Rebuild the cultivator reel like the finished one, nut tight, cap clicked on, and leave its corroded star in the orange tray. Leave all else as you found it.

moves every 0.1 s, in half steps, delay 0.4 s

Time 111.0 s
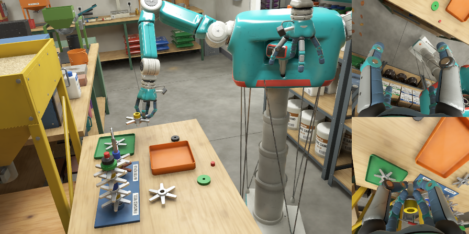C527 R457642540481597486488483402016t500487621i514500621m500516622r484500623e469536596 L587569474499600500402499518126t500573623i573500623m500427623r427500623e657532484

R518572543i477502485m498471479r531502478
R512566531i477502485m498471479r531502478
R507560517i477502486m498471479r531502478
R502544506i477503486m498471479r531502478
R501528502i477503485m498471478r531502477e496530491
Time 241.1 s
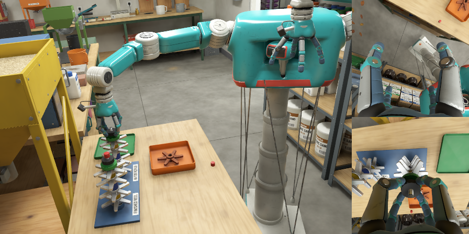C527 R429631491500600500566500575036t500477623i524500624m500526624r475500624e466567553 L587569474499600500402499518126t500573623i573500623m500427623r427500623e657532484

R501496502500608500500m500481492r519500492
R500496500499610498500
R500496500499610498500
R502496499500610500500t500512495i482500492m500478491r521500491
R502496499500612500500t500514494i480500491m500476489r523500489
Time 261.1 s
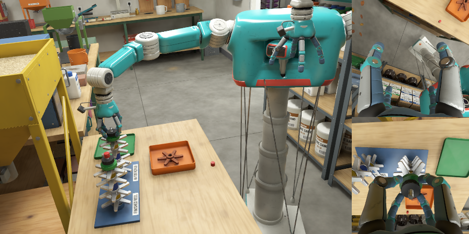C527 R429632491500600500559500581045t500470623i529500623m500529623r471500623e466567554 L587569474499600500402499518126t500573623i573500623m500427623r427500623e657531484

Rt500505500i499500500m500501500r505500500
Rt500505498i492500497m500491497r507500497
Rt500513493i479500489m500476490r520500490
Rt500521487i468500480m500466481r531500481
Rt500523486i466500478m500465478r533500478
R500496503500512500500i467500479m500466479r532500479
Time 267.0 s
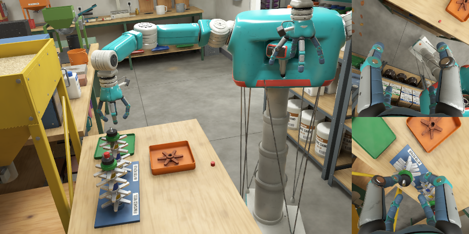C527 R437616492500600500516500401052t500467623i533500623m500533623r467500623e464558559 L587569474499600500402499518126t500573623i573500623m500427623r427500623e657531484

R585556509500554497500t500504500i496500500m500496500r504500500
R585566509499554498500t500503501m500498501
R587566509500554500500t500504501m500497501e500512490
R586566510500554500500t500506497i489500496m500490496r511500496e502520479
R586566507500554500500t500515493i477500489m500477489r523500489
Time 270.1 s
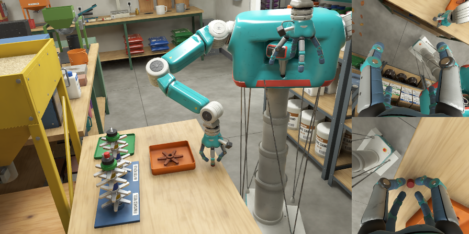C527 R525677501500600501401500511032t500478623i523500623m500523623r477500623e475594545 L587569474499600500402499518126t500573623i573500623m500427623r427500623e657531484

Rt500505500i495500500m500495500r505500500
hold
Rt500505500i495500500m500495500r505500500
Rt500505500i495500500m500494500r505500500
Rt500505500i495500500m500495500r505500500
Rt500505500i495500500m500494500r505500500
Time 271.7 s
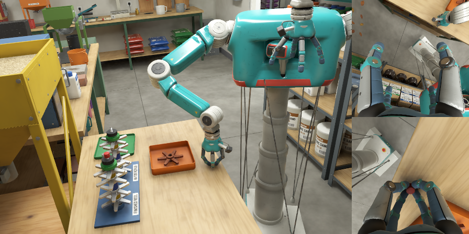C527 R525681501500600500401500511012t500488623i513500623m500513623r487500623e476596545 L587569474499600500402499518126t500573623i573500623m500427623r427500623e657531484

R497456502
R486446500
R470448499500504500500
R447444498500506500500
R430440498500508500500
R419434496500508500500
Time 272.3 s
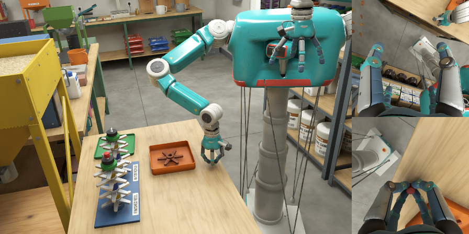C527 R524677501500600500401500511012t500488623i513500623m500513623r487500623e474593545 L587569474499600500402499518126t500573623i573500623m500427623r427500623e657531484

R414430497500508500500e473434539
R413428495500510500500e478434538
R413430495500510500500e484440536
R413430498500508500500
R413430498500508500500
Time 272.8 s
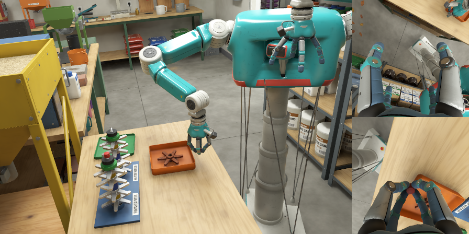C527 R509662500500600500401500516012t500488623i513500623m500513623r487500623e467580553 L587569474499600500402499518126t500573623i573500623m500427623r427500623e657531484

R414430497500510500500
R413430495500510500500
R412430497500510500500
R413430498500508500500
R414430497500508500500
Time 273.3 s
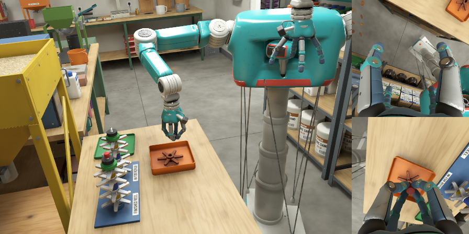C527 R485643499500600500403500524012t500488623i513500623m500513623r487500623e463565563 L587569474499600500402499518126t500573623i573500623m500427623r427500623e657531484

R413434495500510500500
R409448496498510501500
R403468495500510500500
R403490495500508500500
R408508494500508500500
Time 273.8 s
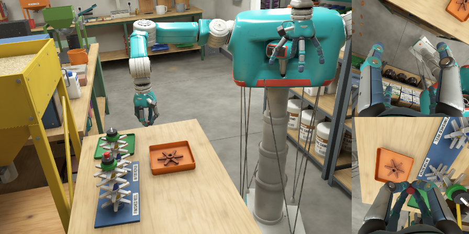C527 R461625497500600500406500533012t500488623i513500623m500513623r487500623e463557568 L587569474499600500402499518126t500573623i573500623m500427623r427500623e657531484

R427516498500506503500
R450514499500504503500
R474504501
hold
R500498503
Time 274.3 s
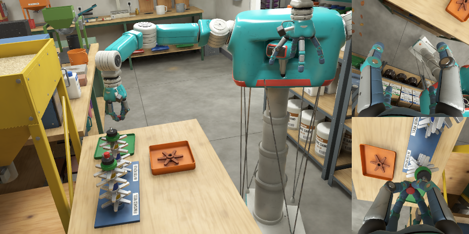C527 R438619495501600500408501540012t500488623i513500623m500513623r487500623e463559562 L587569474499600500402499518126t500573623i573500623m500427623r427500623e657531484

hold
R500498503500502500500
R501496502
hold
hold
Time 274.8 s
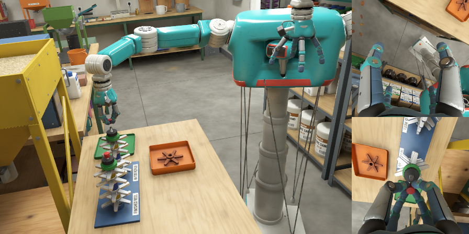C527 R429621495500600500409500542012t500488623i513500623m500513623r487500623e464562558 L587569474499600500402499518126t500573623i573500623m500427623r427500623e657531484

R503498490
R505500479
R504506482
R501512494
R500514500
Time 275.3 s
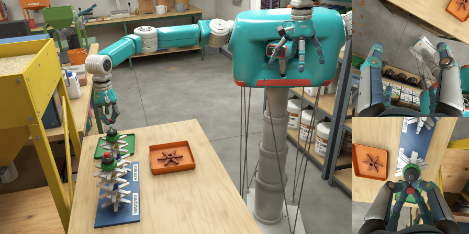C527 R429621495500600500410500543012t500488623i513500623m500513623r487500623e464562558 L587569474499600500402499518126t500573623i573500623m500427623r427500623e657531484

R500512503
R501506502
hold
hold
hold
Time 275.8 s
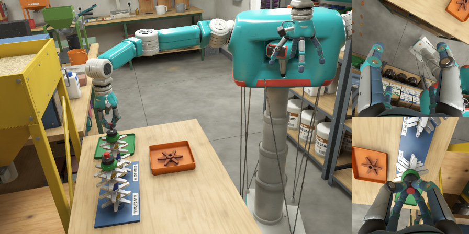C527 R430624491500600500410500543012t500488623i513500623m500513623r487500623e465564554 L587569473499600500402499518126t500573623i573500623m500427623r427500623e657531484

hold
R501504502t500518489i474500481m500473482r527500481
R501512502t500529477i462500463m500461464r539500462
R500514500t500533470i458500452m500457452r542500451
R500514500
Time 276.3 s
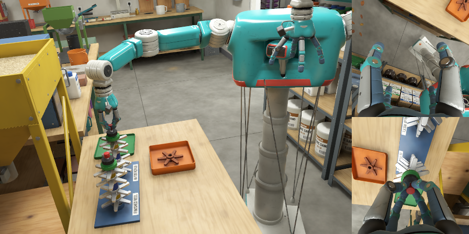C527 R430625492500600500410500543011t500488623i513500623m500513623r487500623e465564554 L587569474499600500402499518126t500573623i573500623m500427623r427500623e657531484

R500520500i459500454r542500453
R500526500m500457453
R500532500m500457454
R500536500m500457453e502506496
R500536500e502506496
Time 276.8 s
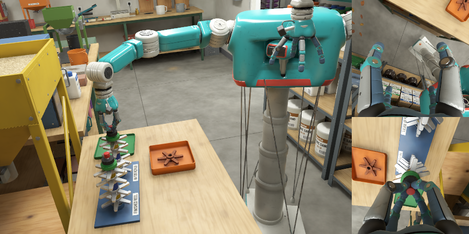C527 R430627492500600500410500543009t500490622i511500621m500512622r489500622e465565554 L587569474499600500402499518126t500573623i573500623m500427623r427500623e657531484

Re501516494
hold
hold
R500528500
R500520500
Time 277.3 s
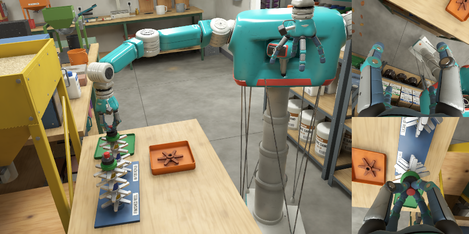C527 R430628492499600499410500543009t500490621i511500621m500512622r489500621e465565554 L588568474499600500402499518126t500573623i573500623m500427623r427500623e657531484

R500512500
R500504500
R500496500
R500490500
R500490500
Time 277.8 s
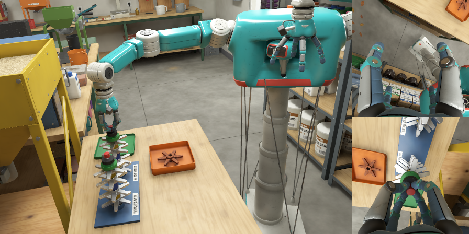C527 R430627492500600499410500543009t500490621i511500621m500512622r489500621e465565554 L588569474499600500402499518126t500573623i573500623m500427623r427500623e657531484

hold
hold
hold
hold
Rt500519488i473500481m500472481r527500481
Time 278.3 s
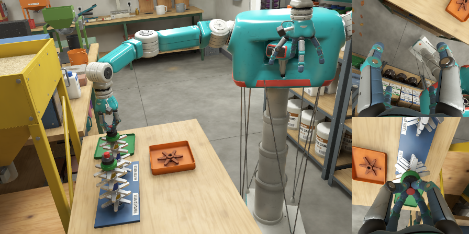C527 R430627492500600501410500543009t500490622i511500621m500512622r489500622e465565554 L587569474499600500402499518126t500573623i573500623m500427623r427500623e657531484

Rt500499500i499500500m500499500r501500500
Rt500499500i501500500m500501500r499500500
Rt500498499i502500499m500502499r498500499
Rt500498499i503500499m500502499r498500499
R501494502t500493500i507500500m500507500r493500500
Rt500492501i508500501m500508500r492500500
Rm500506500
Rr497500500
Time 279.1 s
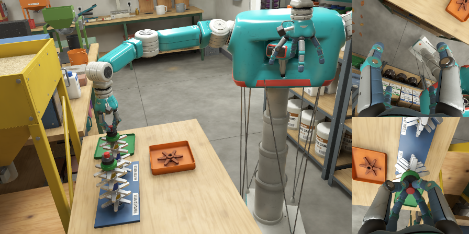C527 R430626491500600500410500543016t500486622i514500622m500515623r485500623e465565554 L587569474499600500402499518126t500573623i573500623m500427623r427500623e657531484

Rt500498500
hold
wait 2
R502482503
R505466507t500495500i506500500m500505500r495500500
R514460512t500489500i512500500m500511500r489500500
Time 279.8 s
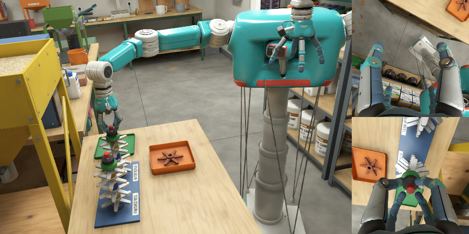C527 R430626491500600500410500543032t500477623i522500623m500523623r477500623e465564554 L587569474499600500402499518126t500573623i573500623m500427623r427500623e657531484

R525462521
R537462535
R547460542
R555458547
R555458547
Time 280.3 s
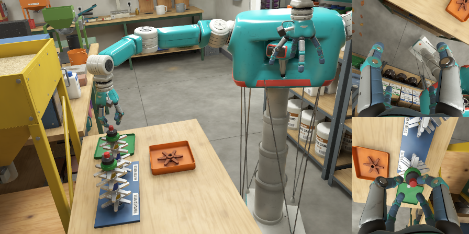C527 R431621492500600500410500543041t500472623i527500623m500527623r473500623e465562557 L587569474499600500402499518126t500573623i573500623m500427623r427500623e657531484

R554460548
R551460545
R542468534
R530478525
R516488513
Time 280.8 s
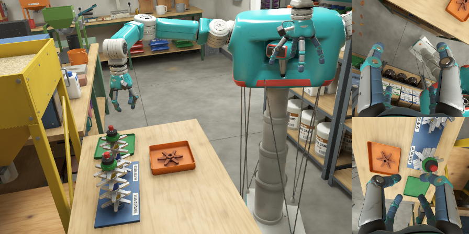C527 R445610504500600500410500543054t500466623i534500623m500534623r466500623e463552573 L587569474499600500402499518126t500573623i573500623m500427623r427500623e657531484

R503494505
hold
hold
hold
hold
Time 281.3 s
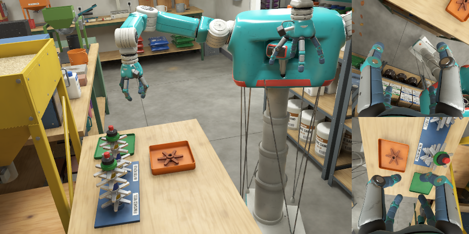C527 R453604511500600500410500543054t500466623i534500623m500534623r466500623e464545583 L587569474499600500402499518126t500573623i573500623m500427623r427500623e657531484

hold
hold
hold
hold
hold
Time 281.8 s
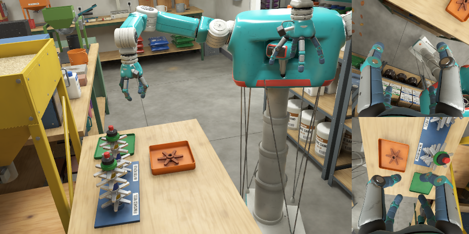C527 R453604511500600500410500543054t500466623i534500623m500534623r466500623e464545583 L587569474499600500402499518126t500573623i573500623m500427623r427500623e657531484

hold
hold
hold
hold
hold
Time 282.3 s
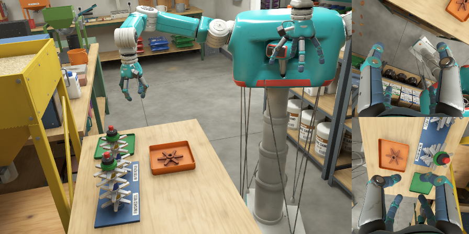C527 R453604511500600500410500543054t500466623i534500623m500534623r466500623e464545583 L587569474499600500402499518126t500573623i573500623m500427623r427500623e657531484

done
